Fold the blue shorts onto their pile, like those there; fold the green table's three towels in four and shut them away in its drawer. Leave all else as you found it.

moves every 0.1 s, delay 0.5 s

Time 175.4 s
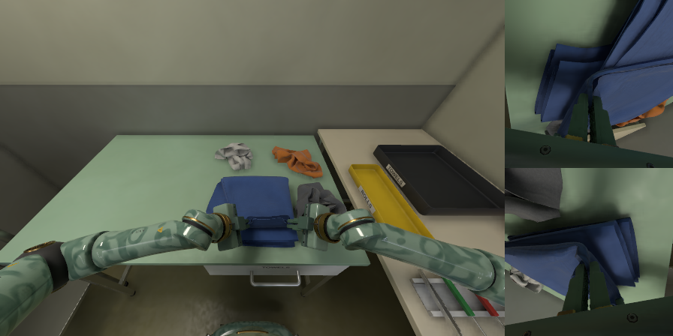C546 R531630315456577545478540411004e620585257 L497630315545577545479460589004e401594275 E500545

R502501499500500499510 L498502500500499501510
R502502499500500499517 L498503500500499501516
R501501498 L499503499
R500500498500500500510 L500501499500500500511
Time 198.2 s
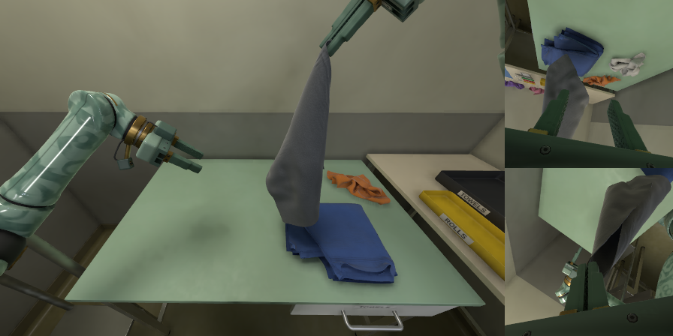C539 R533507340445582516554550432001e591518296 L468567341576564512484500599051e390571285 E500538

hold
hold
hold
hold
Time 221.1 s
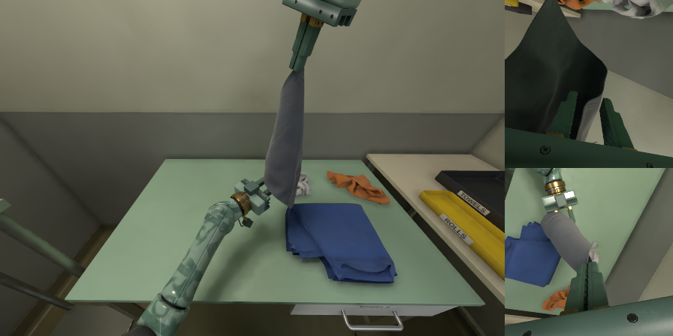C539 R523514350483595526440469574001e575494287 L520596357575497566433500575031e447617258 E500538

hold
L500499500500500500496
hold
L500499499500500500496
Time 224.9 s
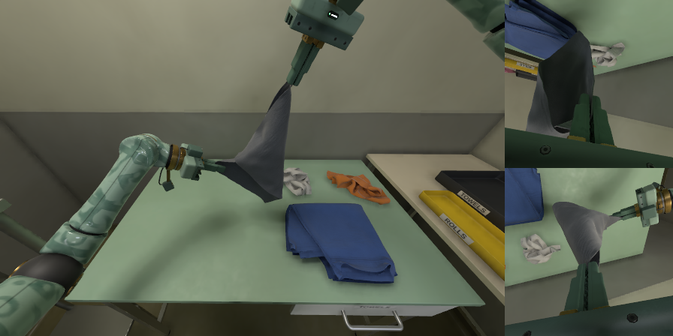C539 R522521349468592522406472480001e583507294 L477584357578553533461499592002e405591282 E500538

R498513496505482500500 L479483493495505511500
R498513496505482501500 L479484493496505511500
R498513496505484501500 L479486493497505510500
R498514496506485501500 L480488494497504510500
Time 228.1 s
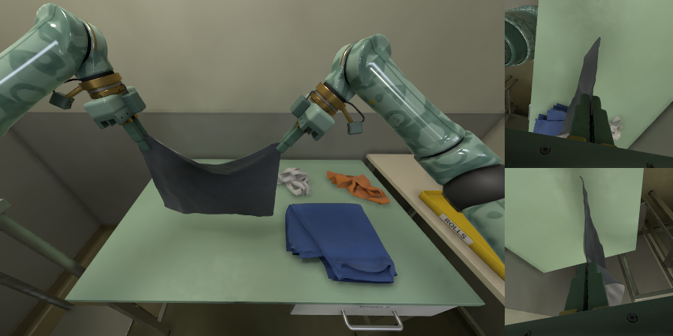C539 R518557341443582506490500401001e595552298 L437557343522598501493500600002e389538289 E500538

hold
hold
hold
hold
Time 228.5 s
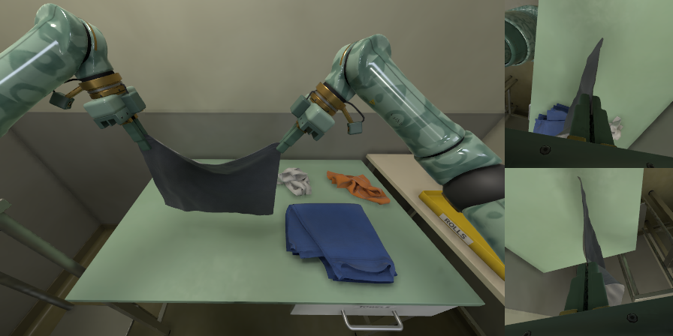C539 R518557341443582506490500401001e595552298 L437557343522598501493500600002e389537289 E500538

hold
hold
R499503489 L497505489
R499506479500499499500 L495510479500501500500e483504485
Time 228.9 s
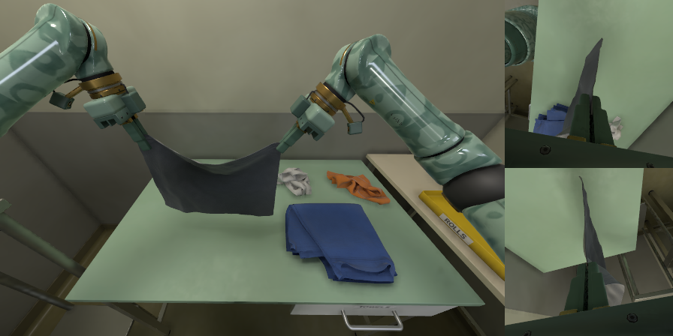C539 R518557341443582506490500401001e595552298 L437557343522598501493500600002e389537289 E500538

R499508476 L494511476e482504483
R499508479 L494511479e484504483
R499509482 L495512483500501499500e487507486
R499510484499499499500 L495513484
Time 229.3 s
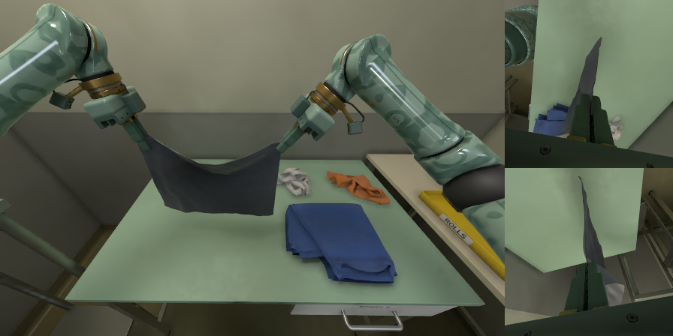C539 R518557341443582506489500401001e595552298 L437557343522598501493500600002e389538289 E500538

R499510487 L495513486
R499509489 L495512489500501500500
R499511490 L496513490
R499511491500499499500 L496513492500501499500
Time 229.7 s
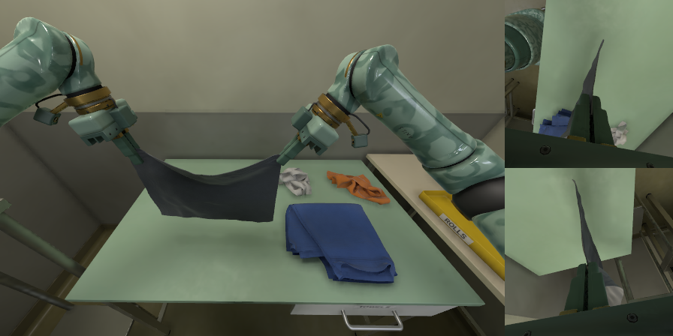C539 R517561332444582506490500400001e599554296 L434562334522598502494500600002e382540282 E500538

R500511493 L496513493
R499512495 L497513495
R500512496499499500500 L498513496500501500500
R500512497 L498514497
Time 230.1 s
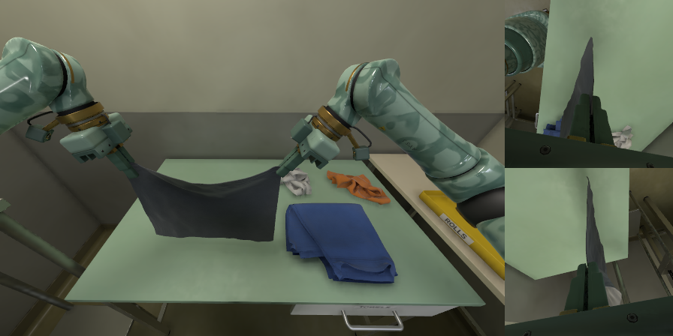C539 R517566326444583505491500400001e602557294 L432568328522598502495499600002e376544276 E500538

R500513498500499499500 L499514498500501499500
R500513499 L499514499
R500513501 L500515501
R500514505 L500515504
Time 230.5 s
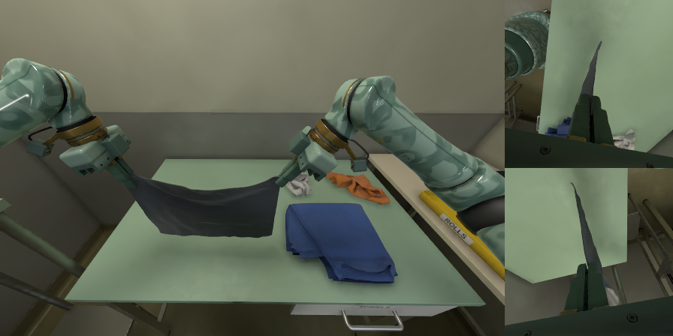C539 R516570324445584505491500400001e602560293 L430574326523597501495500600002e374546274 E500538

R500515509 L500515509
R500516513e494513499 L500516513
R500516516e492514500 L500516516
R500516518 L500516518
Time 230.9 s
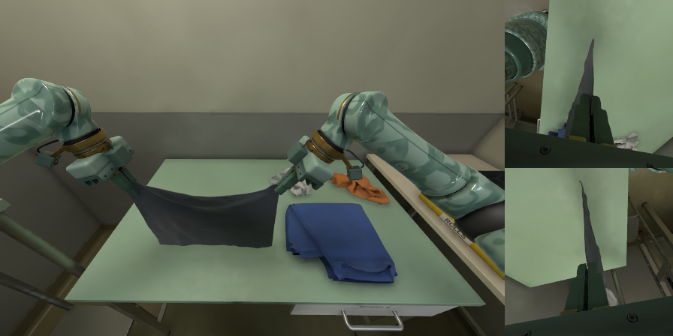C539 R516576324446584504493500400001e603563292 L430580326524597501497500600002e373550272 E500538

R500516518 L500515519e511515512
R500515518 L500514518e512515512
R501514519 L500514518
R501512521 L500513520
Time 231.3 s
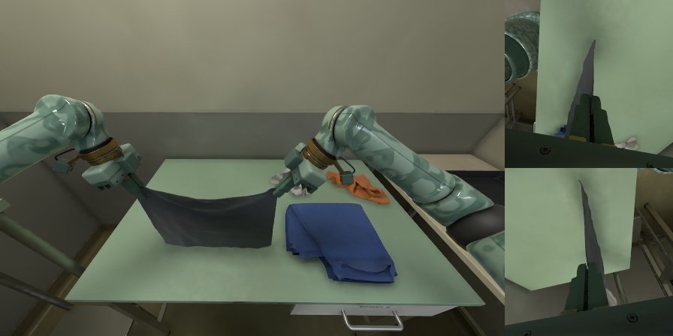C539 R516583329446584503493499400001e600569291 L430588331524597501497500600002e375554274 E500538

R500512524 L500513522
R500512526 L501512524
R500512528 L500511526
R500511528 L500510526
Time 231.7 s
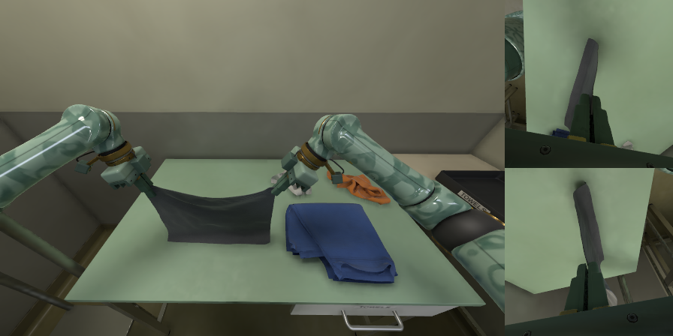C539 R517590337446584503493499400001e596573292 L430594339524597501497500600002e380560279 E500538

R500511527 L500511526
R500510526 L500511525
R500511524 L500511522
R501512520 L500511519501500501500
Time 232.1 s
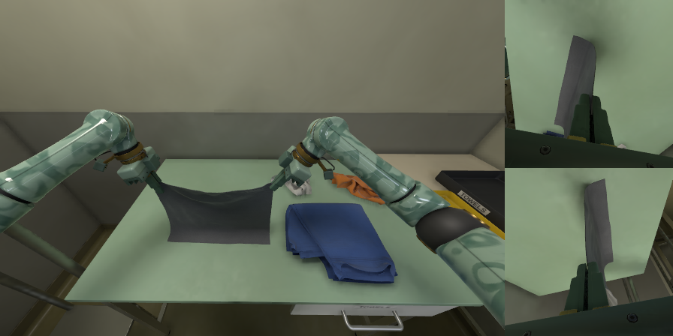C539 R517595347446584503493499400001e592574294 L430599348524597501497500600002e385562283 E500538

R501512515 L500512516
R500512511 L501512512
R500514506 L500513508
R500516503 L500515505
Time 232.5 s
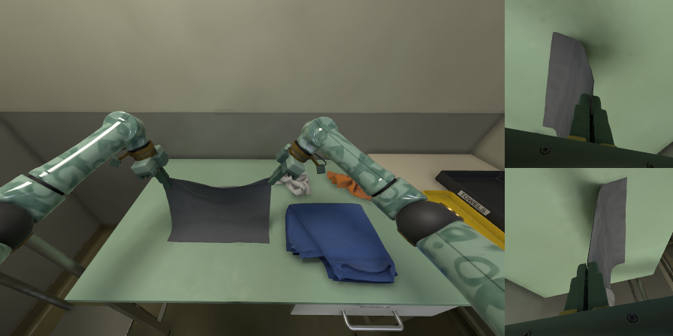C539 R517601360446584503493499400001e583573298 L430605360524597500497500600002e395564291 E500538

R500517501 L500516503
R500516501 L500516502
R500509500 L500510501
R500503499 L500503500
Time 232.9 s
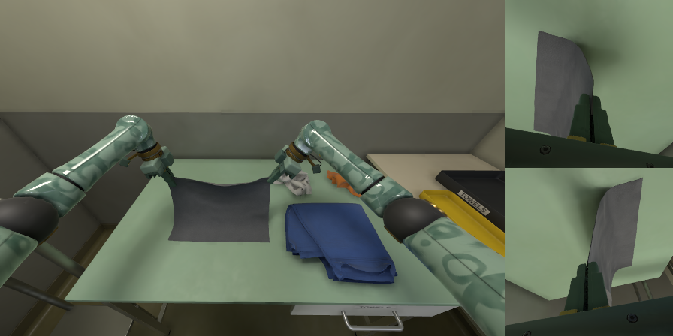C539 R517607365446584503493499400001e578574299 L430611365524597501497500600002e401566295 E500538

hold
hold
hold
hold
